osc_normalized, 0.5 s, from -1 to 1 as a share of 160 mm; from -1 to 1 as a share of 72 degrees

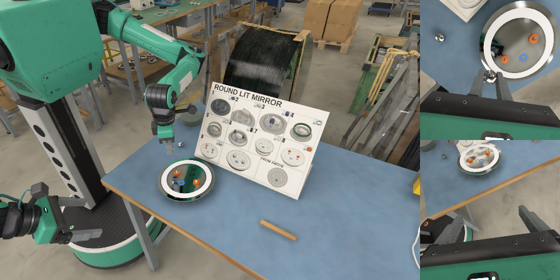R 491 -348 132, 33 68 -65, 90 -43 1, 110. L 532 -25 123, -1 2 -100, 55 -83 -2, 23. Base. Camera 949 -536 686, -35 69 -63, 90 44 -2

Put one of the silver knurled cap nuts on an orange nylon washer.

[0.000, 0.000, 0.000, 0.000, 0.000, 0.000, -1.00, 0.104, -0.168, -0.275, -0.003, -0.001, 0.040, 1.00, 0.000, 0.000, 0.000]
